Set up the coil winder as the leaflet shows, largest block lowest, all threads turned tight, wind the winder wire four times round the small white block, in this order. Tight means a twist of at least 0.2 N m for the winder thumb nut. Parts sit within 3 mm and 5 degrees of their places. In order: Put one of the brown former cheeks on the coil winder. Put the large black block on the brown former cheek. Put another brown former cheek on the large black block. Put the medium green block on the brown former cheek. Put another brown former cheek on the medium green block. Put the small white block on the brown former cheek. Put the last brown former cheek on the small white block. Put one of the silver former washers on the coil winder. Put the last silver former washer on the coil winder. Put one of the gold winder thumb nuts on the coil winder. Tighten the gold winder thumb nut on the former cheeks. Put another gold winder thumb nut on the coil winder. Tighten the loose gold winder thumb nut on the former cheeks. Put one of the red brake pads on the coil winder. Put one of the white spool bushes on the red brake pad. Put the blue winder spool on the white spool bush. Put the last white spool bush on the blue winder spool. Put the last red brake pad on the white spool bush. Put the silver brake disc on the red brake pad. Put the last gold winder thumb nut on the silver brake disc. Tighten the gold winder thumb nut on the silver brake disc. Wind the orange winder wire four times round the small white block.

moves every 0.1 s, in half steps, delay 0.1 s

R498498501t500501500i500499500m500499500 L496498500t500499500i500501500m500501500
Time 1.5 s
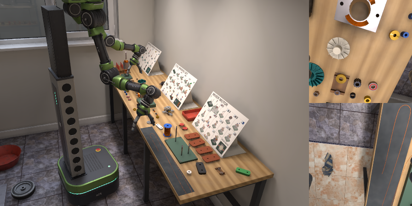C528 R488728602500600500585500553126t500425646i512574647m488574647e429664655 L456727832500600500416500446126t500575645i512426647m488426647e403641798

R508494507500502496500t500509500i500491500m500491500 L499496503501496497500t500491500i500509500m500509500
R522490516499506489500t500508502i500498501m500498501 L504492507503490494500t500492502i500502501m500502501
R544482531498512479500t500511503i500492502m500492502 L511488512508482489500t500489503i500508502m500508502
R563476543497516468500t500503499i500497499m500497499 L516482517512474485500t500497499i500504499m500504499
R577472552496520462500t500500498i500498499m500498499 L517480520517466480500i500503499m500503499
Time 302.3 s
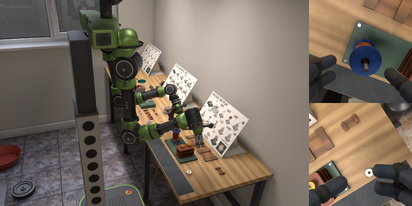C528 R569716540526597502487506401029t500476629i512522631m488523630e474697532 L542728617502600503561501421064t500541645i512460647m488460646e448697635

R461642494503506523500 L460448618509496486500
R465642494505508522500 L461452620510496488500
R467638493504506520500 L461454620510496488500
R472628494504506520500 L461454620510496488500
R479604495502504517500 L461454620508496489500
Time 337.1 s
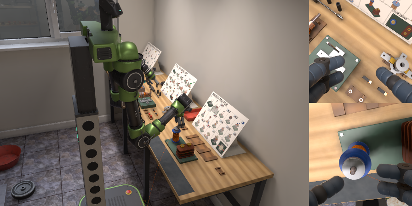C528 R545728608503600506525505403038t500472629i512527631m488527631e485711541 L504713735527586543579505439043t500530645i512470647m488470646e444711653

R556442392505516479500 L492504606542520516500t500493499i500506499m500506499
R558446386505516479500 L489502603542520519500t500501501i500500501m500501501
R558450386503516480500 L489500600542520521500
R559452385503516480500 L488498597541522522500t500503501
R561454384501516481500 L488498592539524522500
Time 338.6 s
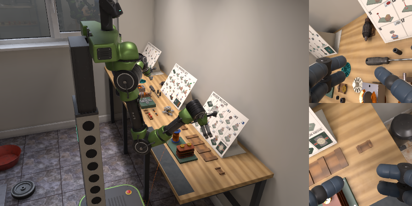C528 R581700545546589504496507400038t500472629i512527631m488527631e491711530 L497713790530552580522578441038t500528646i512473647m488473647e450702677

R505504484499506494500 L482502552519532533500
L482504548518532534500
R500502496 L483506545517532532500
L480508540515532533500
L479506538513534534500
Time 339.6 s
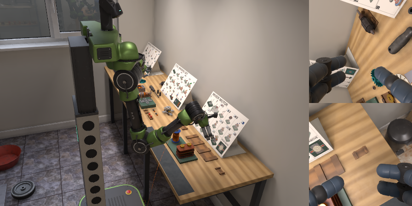C528 R582700542550587502492507401038t500472629i512527631m488527631e489711530 L490716809543553572459583463038t500528646i512473647m488473647e451694691

L471514522502534535500
L469516519501534536500
L465514516501534536500
L464516512498534535500
L461514512498534535500
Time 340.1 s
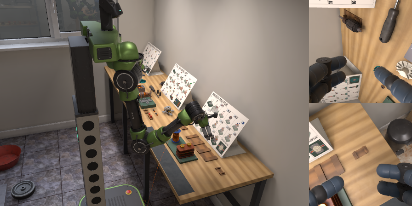C528 R582700542550587502492507401038t500472629i512527631m488527631e489711530 L484719814546563562433571478038t500528646i512473647m488473647e451689697

L460516510495534534500
L457514509494534535500
L454516504491534534500
L454514502491534534500
L450514499489534535500
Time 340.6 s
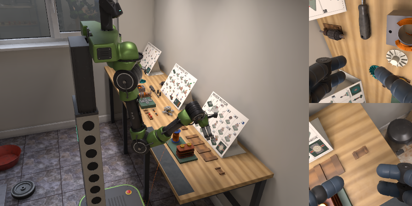C528 R582700542550587502492507401038t500472629i512527631m488527631e490711530 L476723816543576548415552494038t500528646i512473647m488473647e450684703

L449512497489534535500
L446510497486534534500
L443510494486532534500
L442508492485532532500
L441506490484532533500
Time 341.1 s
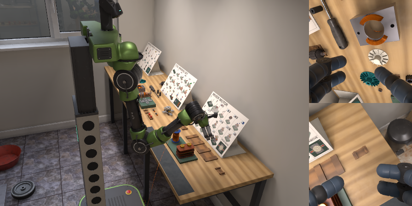C528 R582700542550587502492507401038t500472629i512527631m488527631e490711530 L465726816532589532405530512038t500528646i512473647m488473647e449679708

L440504489483532532500
L437502488481532533500
L434502487481532533500
L434500485479532534500
L435498484480530531500
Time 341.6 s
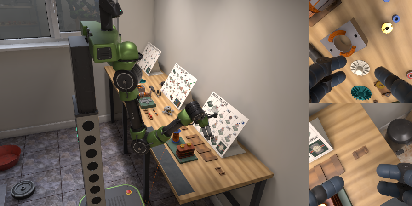C528 R582700542550587502492507401038t500472629i512527631m488527631e490711530 L452727815517598514406512531038t500528646i512473647m488473647e447673712

L439496482481526528500
L450496486484520522500
L461496486487516518500
L476496488
hold
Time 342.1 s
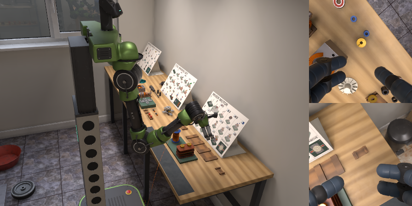C528 R582700542550587502492507401038t500472629i512527631m488527631e490711530 L442727813501600500411501546038t500528646i512473647m488473647e446669715

hold
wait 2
R498506496 L497502490
R498516496e498514505 L497512490e498478522
R498532496e498530505 L497528490e498494522
R501550497e498546505 L498544492e498508522
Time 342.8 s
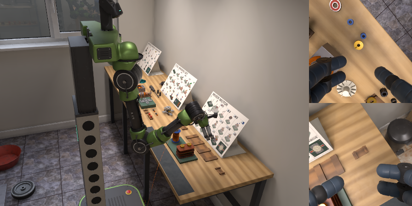C528 R582701542550587502492507401038t500472629i512527631m488527631e489711530 L441728813500600500412500547038t500528646i512473647m488473647e446669716

R501566497e492554506 L500558491e499514523
R501568497e490556507 L500562491e499516523
R498564496e492556506 L499560489e498516522
R498558496e496554505 L497554490e498518522
R498556496e498554505 L497550490e498518522
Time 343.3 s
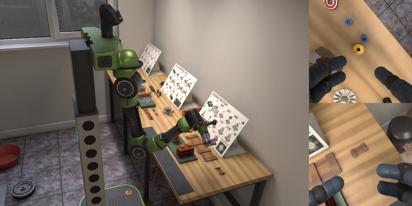C528 R582712542550587502492507401038t500472629i512527631m488527631e488721530 L441739813500600499412500547038t500528646i512473647m488473647e446678716

R500554496e500554504 L497548490e498518522
R501554497e500554504 L497548490e498518522
R501554497e500554504 L498548492e498518522
R499556498e500556504 L498550492e498520522
R498552496e505556504 L498546492e497524520
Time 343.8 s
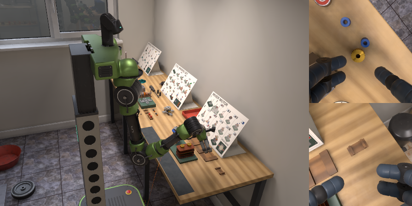C528 R582723542550587502492507401038t500472629i512527631m488527631e488732530 L441750813500600500411500547038t500528646i512473647m488473647e446689716

R498542496e509552504 L497536490e496522518
Re509534504 L497520490e496506518
hold
hold
hold
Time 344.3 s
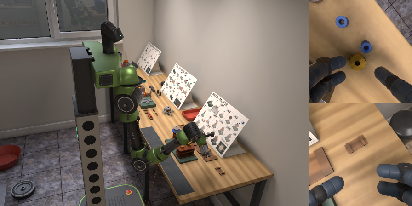C528 R582730542550587502492507401038t500472629i512527631m488527631e489741530 L441757813500600500411500546038t500528646i512473647m488473647e446698716

L502516490
L503532489
R501504497 L504542486
L502540486
L500526487
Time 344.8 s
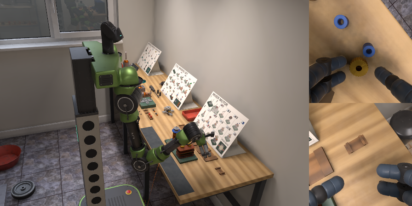C528 R582730542550587502492507401038t500472629i512527631m488527631e489741530 L442762812500600499411500547038t500528646i512473647m488473647e446697716

hold
hold
Lt500496500i500505500m500505500
Lt500495500
Lt500495500i500505500m500505500
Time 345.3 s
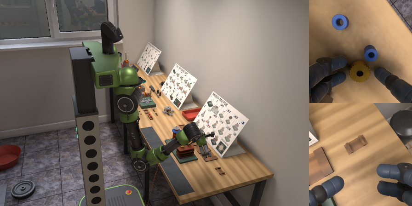C528 R582730542550587502492507401038t500472629i512527631m488527631e489741530 L442764812500600500412500547035t500526646i512475647m488474647e446697716

Lt500495500i500505500m500505500
Lt500495500i500505500m500505500
Lt500495500i500505500m500505500
Lt500495500i500505500m500505500
Lt500494500i500505500m500505500
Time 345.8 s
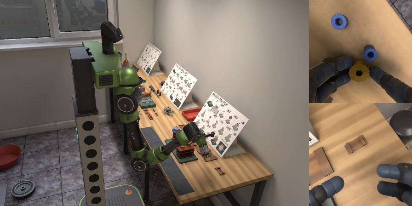C528 R582730542550587502492507401038t500472629i512527631m488527631e489741530 L442764812500600500411500547022t500520646i512481647m488481647e446697716

Lt500498499i500501499m500501499
L498502488t500495498i500504499m500503499
Lt500492497i500506498m500505498
Lt500490497i500508498m500507498
Lt500491497
Lm500507498
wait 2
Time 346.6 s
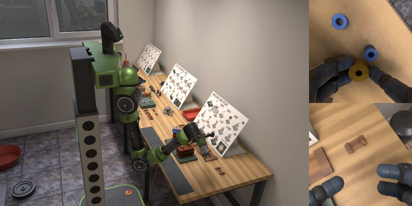C528 R582730542550587502492507401038t500472629i512527631m488527631e489741530 L442764812500600500412500547019t500518645i512482647m488483647e447697717

R499500498 L496498488
R499494498e498494505 L496492488e496462518
R499486498e498484505 L496484488e496452518
R499474498e498472505 L496470488e496440518
R500464496e498460505 L498456488e497428520
R500454496e498452505 L498446488e497418520
R500446496e502446504 L498438488e497416520
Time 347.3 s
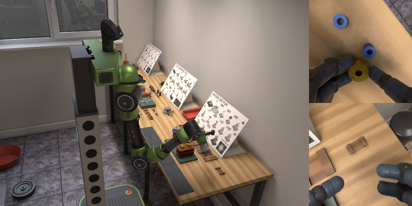C528 R582727542550587502492507401038t500472629i512527631m488527631e490737530 L442761813500600500411500547019t500518645i512482647m488483647e446694716

R498438496e507444505 L498430488e498416517
R498440496e505444504 L498432488e496416518
R498440496e505444504 L498434488e497414520
R501446497e501444506 L498438488e497410520
R501446497e500444504 L497440490e498408522
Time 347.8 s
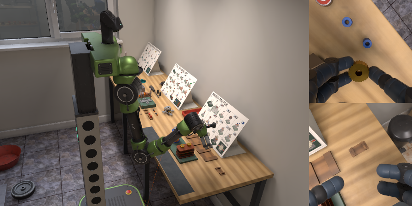C528 R582714542550587502492507401038t500472629i512527631m488527631e491726530 L442749812500600500412500547019t500518645i512482647m488483647e446684716

R501450497e497446506 L497442490e496408522
R498448496e498446505 L497442490e496410522
R498448496e498446505 L496442488e496410522
R498446496e498446505 L496440488e498410522
R500448496e498446505 L496440488e496408522
